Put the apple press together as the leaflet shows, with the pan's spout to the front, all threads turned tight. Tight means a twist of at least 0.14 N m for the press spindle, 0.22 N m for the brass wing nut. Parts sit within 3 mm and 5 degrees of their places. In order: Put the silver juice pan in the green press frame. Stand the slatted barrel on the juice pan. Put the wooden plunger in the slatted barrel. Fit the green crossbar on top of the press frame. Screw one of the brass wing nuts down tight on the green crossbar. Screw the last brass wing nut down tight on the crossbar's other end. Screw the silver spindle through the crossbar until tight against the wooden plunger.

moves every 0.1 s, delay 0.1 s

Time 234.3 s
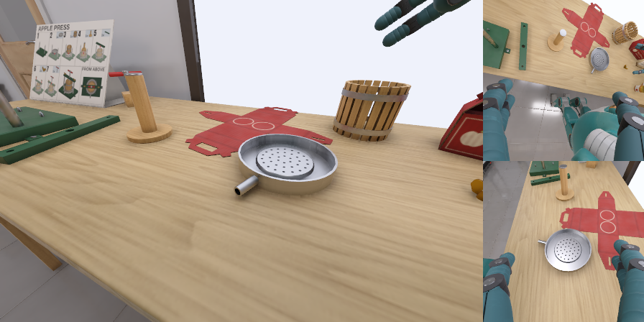C532 R542489301429564528540504591126t500425646i512574647m488574647e625491237 L412434291539588527591467477126t500575645i512426647m488426647e366435227 E516531

hold
R500496500 L500496499e501495496
R500487500501500500500e501483497 L499488497501500500500e501485490
R500477499502500500500e501471494 L499480496502500500500e500474486
R500471498e499466493 L499474497e500468487
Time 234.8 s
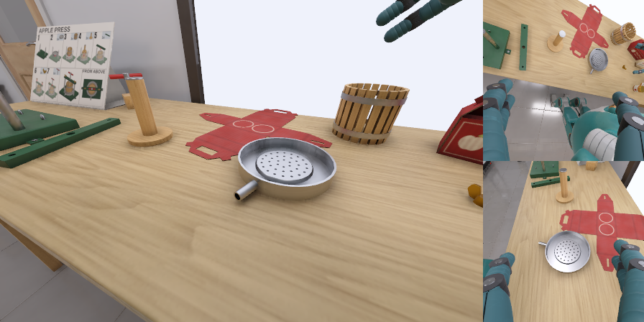C532 R541488300429564530540502592126t500425646i512574647m488574647e625489235 L412434289539587529591467476126t500575645i512426647m488426647e366434223 E516532

R500472499501500499500e498468494 L499474498501500500500e499468490
R500477500e496472493 L500478499e498471491
R500480500500500500500e494475491 L500480500e497471492
R500485500e493478490 L500483502499500500500e496470494
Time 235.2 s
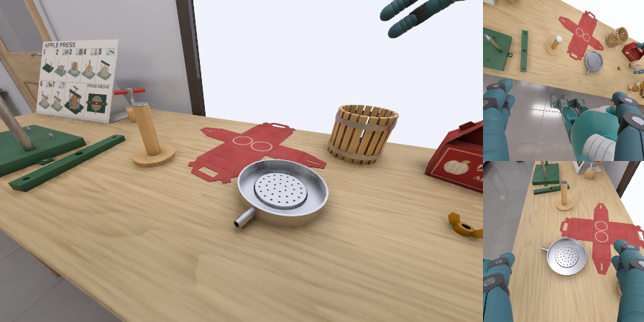C532 R541488299430564530540501592126t500425646i512574647m488574647e624489232 L411435287539587529591467476126t500575645i512426647m488426647e366435219 E516531

R500494501498500500500e491482489 L501490505498500500500e496472495
R500504502497500501500e492493492 L502499507498500500500e498480498
R501506502 L501503505
hold
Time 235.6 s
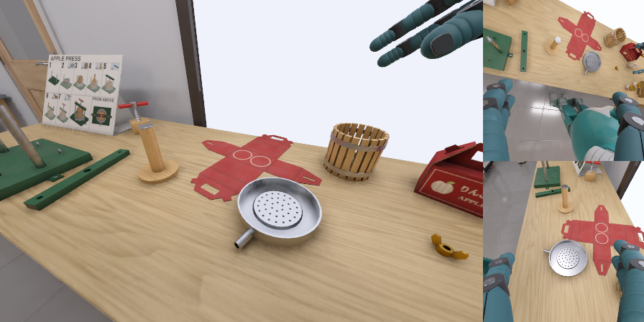C532 R541497299429564528540504592126t500425646i512574647m488574647e620493227 L412442289539588527591466477126t500575645i512426647m488426647e364433217 E516531

hold
hold
L500499499500500500500 E498498
E485486
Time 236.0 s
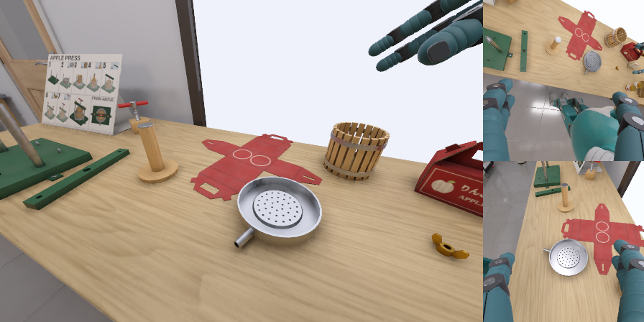C532 R541496299429564528540504592126t500425646i512574647m488574647e620492228 L412441289539588527591466477126t500575645i512426647m488426647e364433217 E515531

L500499500 E466468
E453456
E460463
hold
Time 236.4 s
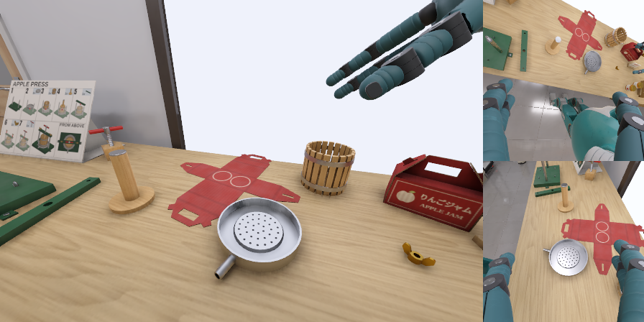C523 R529500303425564517525504597126t500425646i512574647m488574647e619496245 L403445273534588533594466491126t500575645i512426647m488426647e368436194 E506523

hold
hold
hold
hold
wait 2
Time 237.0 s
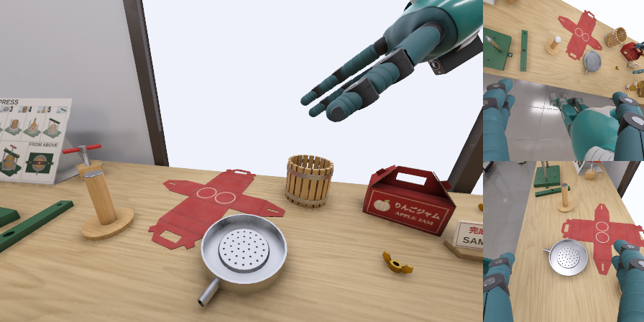C521 R526500304425564514522504598126t500425646i512574647m488574647e618497249 L401445269533588534594466495126t500575645i512426647m488426647e369437189 E504521

Rt500497499i500503499m500503499
Rt500489493i500511494m500511494
Rt500480487i500521488m500521488
Rt500477483i500524484m500524484
Rt500483486i500519487m500519487
hold
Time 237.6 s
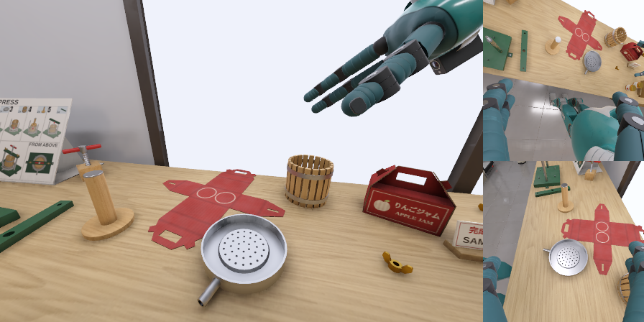C521 R526500304425564514522504598126t500407634i512592637m488592637e618497249 L401445269533588534594466495126t500575645i512426647m488426647e369437189 E504521

hold
hold
R494511501499500495500t500501501i500498501m500498501
R487524503498500490500i500498501m500498501
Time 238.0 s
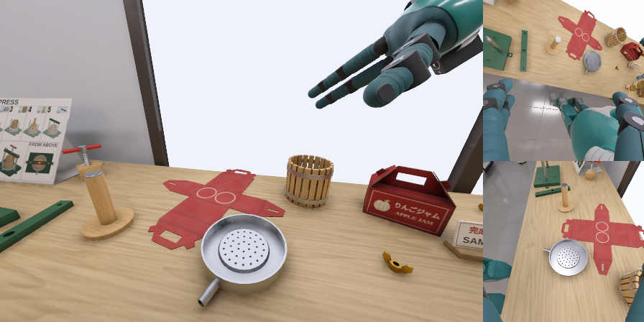C521 R526500304425564514522504598126t500398626i512603629m488603629e618497249 L401445269533588534594466495126t500575645i512426647m488426647e369437189 E504521

R479537505498499485500t500506504i500495503m500495503
R474548507498499480500t500502501i500500499m500500499
R472553508497499478500t500507505i500496503m500496503
R472553507497500478500t500499500i500501500m500501500
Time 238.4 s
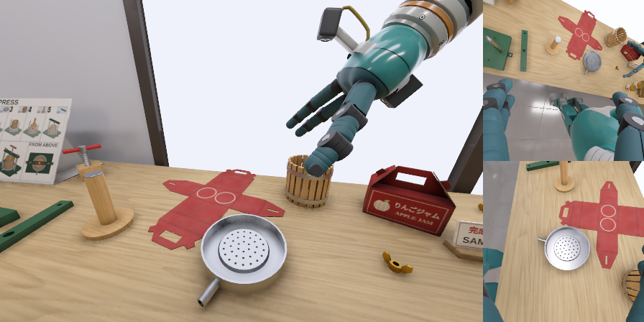C521 R518517306441580511521502598126t500402629i512598631m488598631e609496259 L401445269533588534594467495126t500575645i512426647m488426647e369437189 E504521

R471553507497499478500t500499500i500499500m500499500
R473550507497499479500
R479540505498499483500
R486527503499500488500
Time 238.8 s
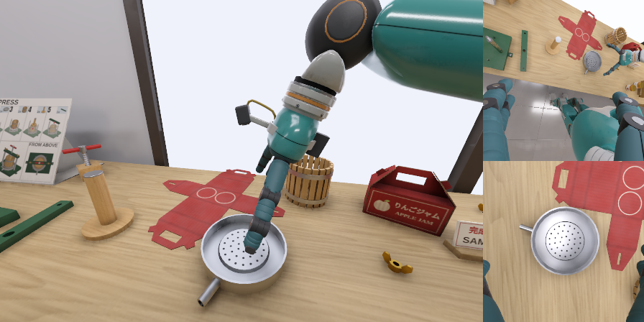C521 R507540309469595505520501598126t500402629i512597632m488597632e589497271 L401445269533588534594467495126t500575645i512426647m488426647e369437189 E504521

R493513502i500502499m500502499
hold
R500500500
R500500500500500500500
